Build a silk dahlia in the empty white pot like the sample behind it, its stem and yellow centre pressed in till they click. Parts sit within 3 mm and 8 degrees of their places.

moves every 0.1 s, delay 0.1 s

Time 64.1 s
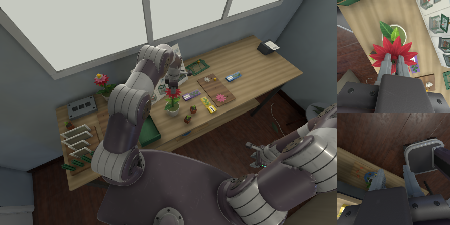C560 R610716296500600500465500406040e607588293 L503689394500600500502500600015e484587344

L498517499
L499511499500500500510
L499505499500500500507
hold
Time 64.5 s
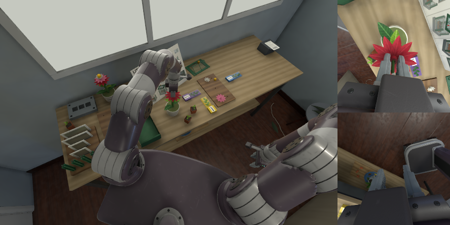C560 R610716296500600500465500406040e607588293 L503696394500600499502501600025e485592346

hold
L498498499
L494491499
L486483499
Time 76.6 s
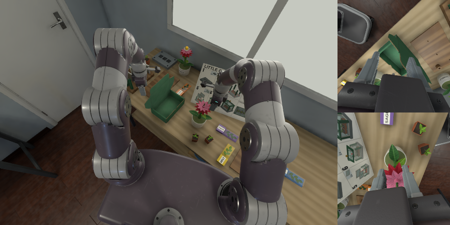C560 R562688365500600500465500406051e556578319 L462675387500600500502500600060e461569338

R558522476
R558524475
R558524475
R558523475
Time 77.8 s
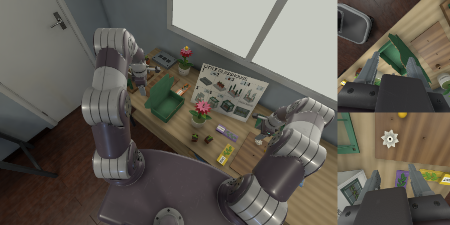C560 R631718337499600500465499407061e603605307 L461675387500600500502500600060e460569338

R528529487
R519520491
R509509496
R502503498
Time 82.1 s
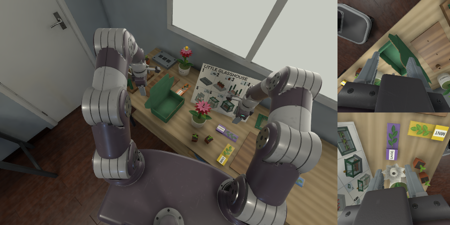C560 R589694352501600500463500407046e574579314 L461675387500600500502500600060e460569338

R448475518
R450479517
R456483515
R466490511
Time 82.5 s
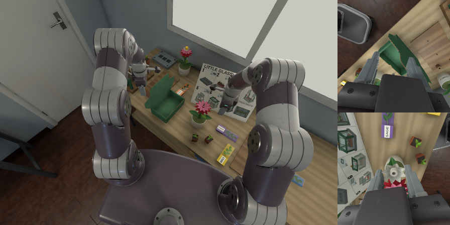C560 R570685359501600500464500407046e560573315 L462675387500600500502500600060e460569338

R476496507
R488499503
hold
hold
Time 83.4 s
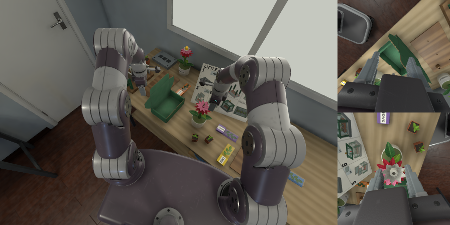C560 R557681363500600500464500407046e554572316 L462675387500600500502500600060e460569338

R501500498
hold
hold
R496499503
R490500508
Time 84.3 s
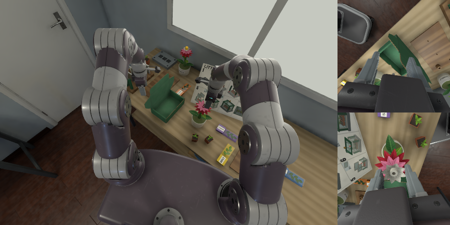C560 R551682368500600500464500407046e551576318 L462675387500600500502500600060e460569338

R495502503
R499504500
R501507499
R501508499
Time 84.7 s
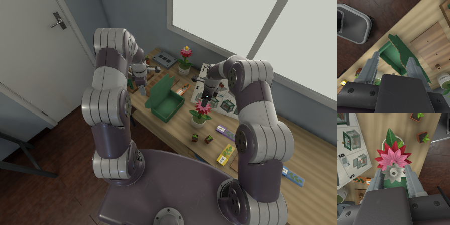C560 R548684370500600500464500407046e549578319 L462675387500600500502500600060e461569338

hold
hold
R500499498
hold
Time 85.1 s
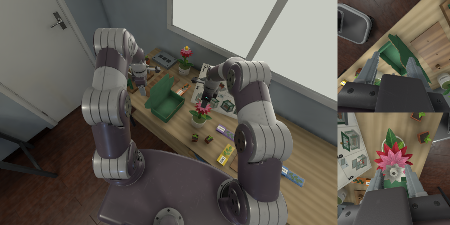C560 R548686371500600500464500407046e549580320 L462676387500600500502500600060e460569338

R501500498
R501505498
R500509499
R500510499
R500508499500500501514
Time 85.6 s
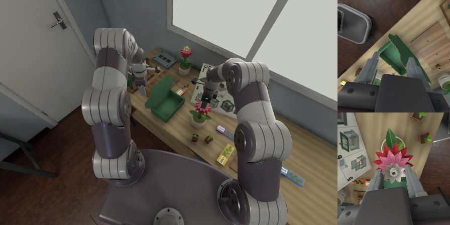C560 R548687370500600500464500407046e549581321 L462675387500600500502500600060e460569338

R500504499
hold
R501499498
R501497498
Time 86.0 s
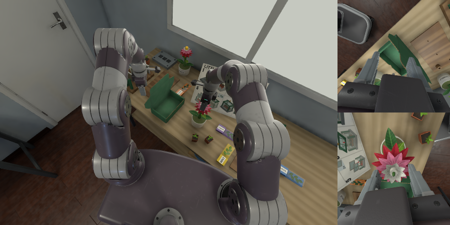C560 R548691371499600500464500407060e549583321 L462675387500600500502500600060e460569338

R501489498
R503481498500501500480
R515478491500504500500
R530481483500506500500
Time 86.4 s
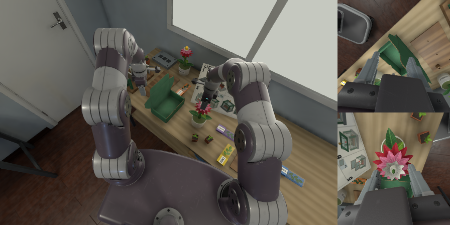C560 R548687370499600500464500407058e549580320 L462676387500600500502500600060e460569338

R543493476500508500500
R552506473500510500500
R554515471500510499500
R554519471500510499500e534504498 Le500502501
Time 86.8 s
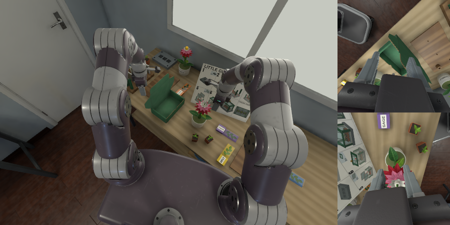C560 R562683363499600500455500411040e559574316 L462675387500600500502500600060e461569338

R553521472500510499500
R552523472499510499500
R552524471499510500500
R553522472500510500500
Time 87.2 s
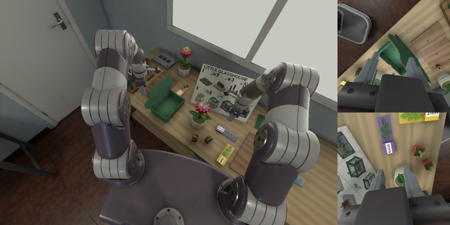C560 R587693350499600500441500420040e574577314 L462676387500600500502500600060e460570338

R553522472500510499500
R552523471500510499500
R552523472500510499500
R552523472500510499500
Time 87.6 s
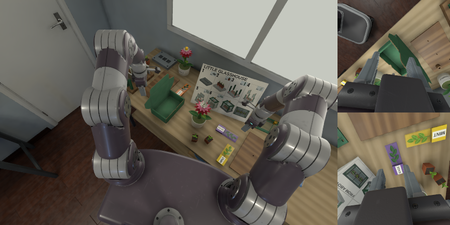C560 R606702340499600500431499428040e590585309 L461676387500600500502500600060e460570338

R552523472500510499500
R551525472500510499500
R549529473500510498500
R547533475500509498500
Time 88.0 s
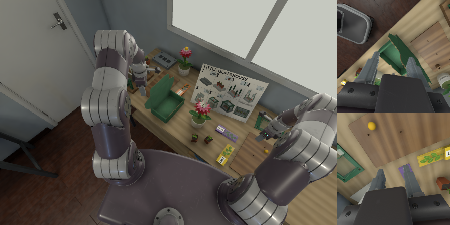C560 R628712329498600500421499439040e605596302 L461676387500600500502500600060e460570338

R540534478500507499500
R534534482500504499500
R525527487
R516518491
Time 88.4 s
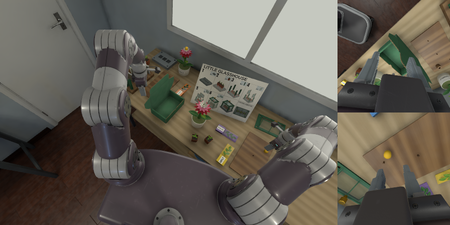C560 R646726319499600500414499449040e614614295 L461676387500600500502500600060e460570338

R508508495
hold
hold
hold
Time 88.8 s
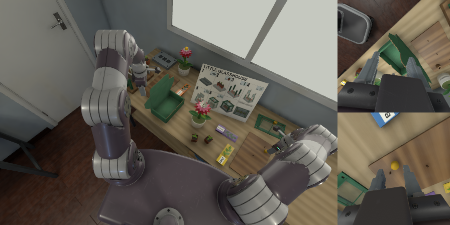C560 R653733316499600500414499449040e616621292 L461676387500600500502500600060e460570338

hold
hold
R498499500
hold
R498499500
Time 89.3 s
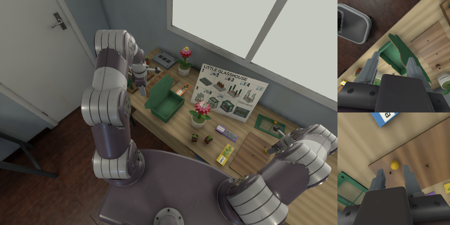C560 R653733316500600500414500449040e616621292 L461676387500600500502500600060e460570338

hold
hold
hold
R498505500500500500493
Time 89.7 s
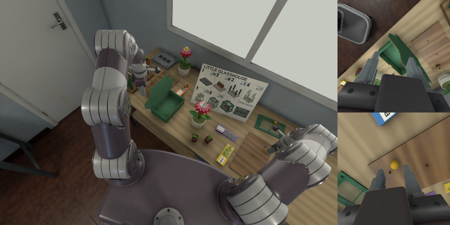C560 R652733317500600500414500449040e615621293 L461676387500600500502500600060e460570338

R497511501
R497514501
R497515501
R498516501
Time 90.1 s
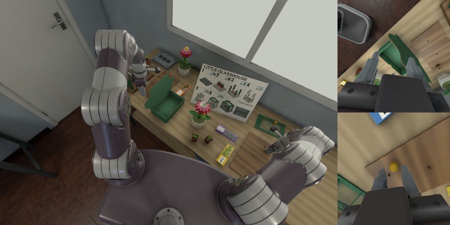C560 R652737317499600500414499449033e615626293 L461676387500600500502500600060e460570338

R499515500
R499511500
R499506499501500499467
R499502499
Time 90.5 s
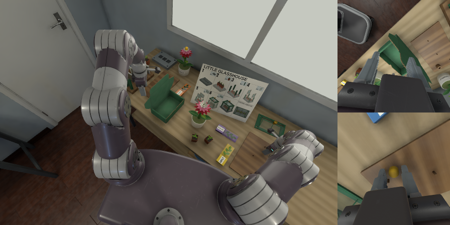C560 R651744317499600500414499449033e613634292 L461676387500600500502500600060e460570338

hold
hold
R499498499
R499490499
R499478499
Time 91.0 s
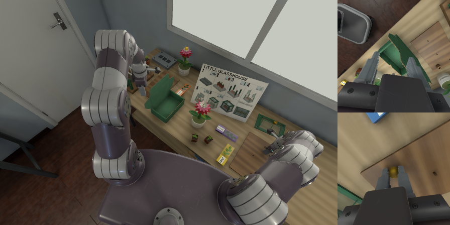C560 R652744317500600500414500449020e614634292 L461676388500600500502500600060e460570338

R496464501
R490455503499498501500
R477451510499494501500
R463452516500490501500
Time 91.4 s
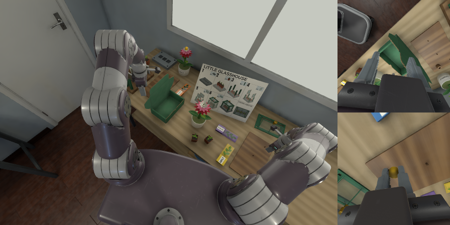C560 R650731318501600500415501448020e614618294 L461676387500600500502500600060e460570338

R454456521500488501500
R449463524499488501500
R445470525499488501500
R443473526500488501500
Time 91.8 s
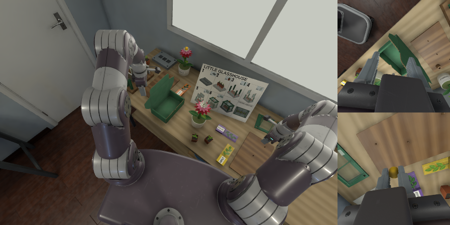C560 R633713327501600500424501435020e605596301 L461676387500600500502500600060e460570338

R443475527500488501500
R443476526500488501500
R443477526500488501500
R442477527500488501500
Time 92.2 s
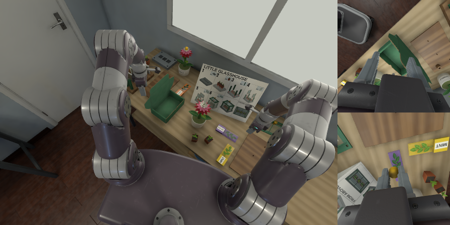C560 R612704336501600500435501424020e589584309 L461676387500600500502500600060e460570338

R442476527500488501500
R443476526500487501500
R443476526500487501500
R443477527500489501500
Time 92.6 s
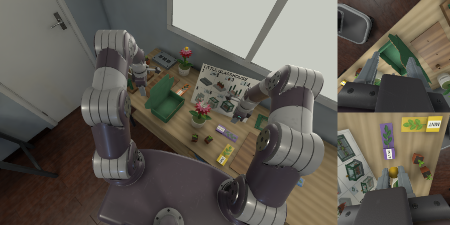C560 R588694348501600500449501414020e572577313 L462676387500600500502500600060e460570338

R446479526500491501500
R451482523500494501500
R462488518501497501500
R474494511
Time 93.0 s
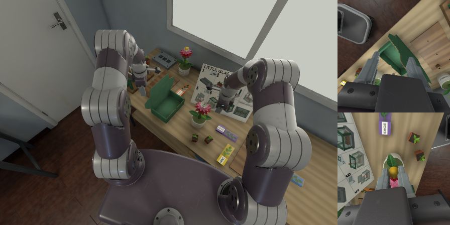C560 R563684360501600500463500407020e558573315 L462676387500600500502500600060e461570338

R487497505500499501500
R496499501
hold
hold
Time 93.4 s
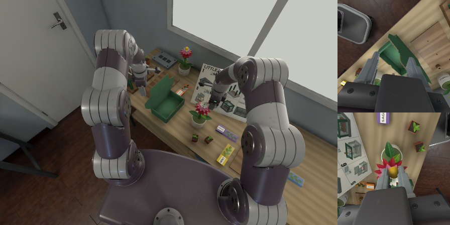C560 R556683363500600500464500407020e554574316 L462676387500600500502500600060e461570338

hold
hold
R501499498
hold
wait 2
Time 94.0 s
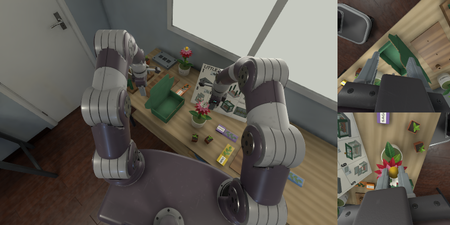C560 R556683363500600500464500407020e554574316 L462676387500600500502500600060e460570338

R493500506
R484501513
R481501516
R483501514
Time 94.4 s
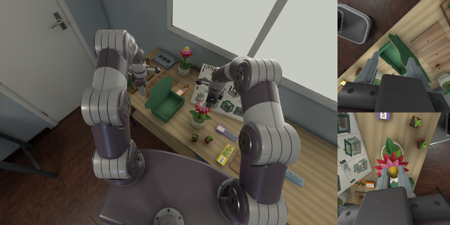C560 R552684367500600499464500407020e552576318 L462676387500600500502500600060e460570338

R490503508501500501500
R498505501
R501506499
R501507498
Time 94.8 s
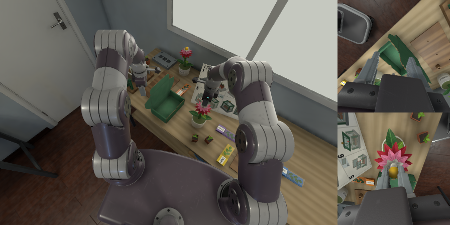C560 R549685370500600500464500407020e550579319 L462676387500600500502500600060e461570338

hold
hold
hold
hold
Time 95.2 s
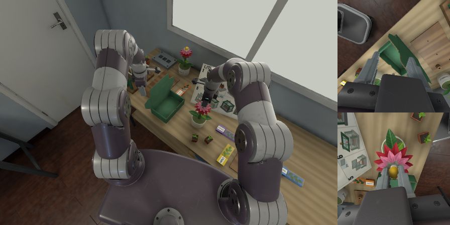C560 R548687370500600500464500407020e549580320 L462676387500600500502500600060e460570338

R501502498
R501504499
R501505499
R501506498
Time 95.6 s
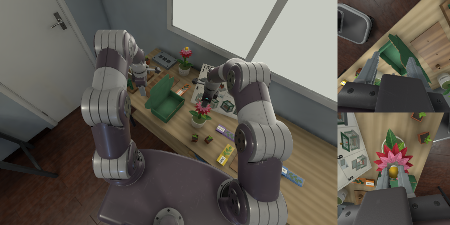C560 R549688371500600500464500407020e549581321 L462676387500600500502500600060e460570338

R501508498
R501510498
R501510498
hold
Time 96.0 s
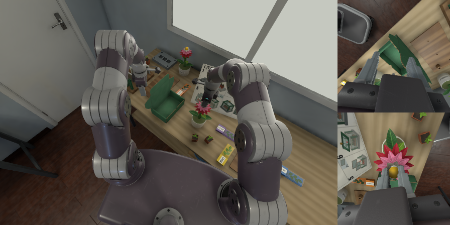C560 R549688371500600501464501407020e550582322 L462676388500600500502500600060e461570339

hold
R501505498
R501501498
R501499498
R500497498
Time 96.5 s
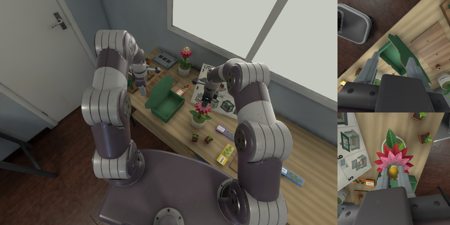C560 R549688371500600500464500407020e550581321 L462676388500600500502500600060e461570338

hold
hold
R501496498500500500511
hold
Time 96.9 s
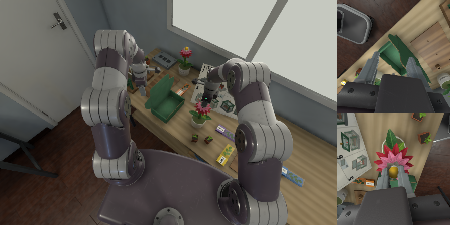C560 R548688370500600500464500407021e549581320 L462676387500600500502500600060e460570337

hold
R500500498
R500498499
R501489499
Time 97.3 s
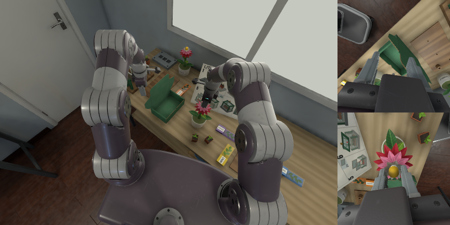C560 R549687370500600500464500407031e549580320 L462676387500600500502500600060e460570338

R504479496500500500529
R518477486
R535480476
R548484469
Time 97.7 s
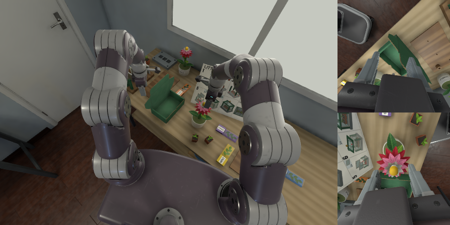C560 R554679367500600501464501407060e552574317 L462676387500600500502500600060e461570338

R554487467
R553489467
R548490469
R536493475
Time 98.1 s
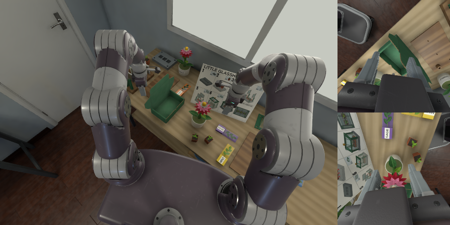C560 R575674354499600501464501407060e563565309 L461676387500600500502500600060e460570338

R524495483
R512497491
hold
hold
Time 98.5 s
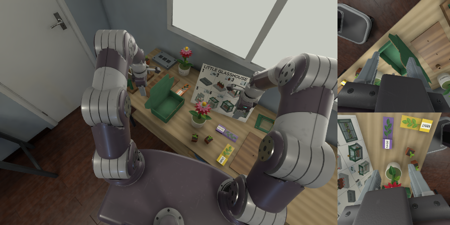C560 R584672349499600500464500407060e569562305 L461676387500600500502500600060e460570338

hold
hold
hold
hold
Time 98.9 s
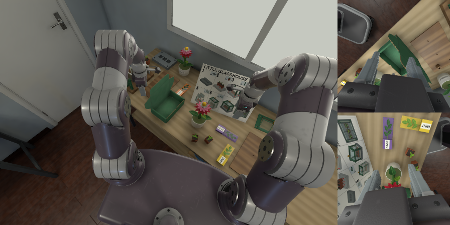C560 R584672349500600500464500407060e569562304 L462676387500600500502500600060e460570338

hold
hold
hold
hold
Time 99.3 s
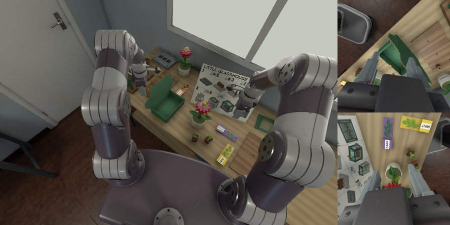C560 R584672349500600500464500407060e569562305 L462676387500600500502500600060e460570338

hold
hold
hold
hold
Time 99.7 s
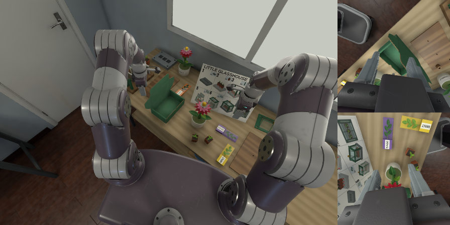C560 R584672349500600500464500407060e569562304 L462676387500600500502500600060e460570338

done
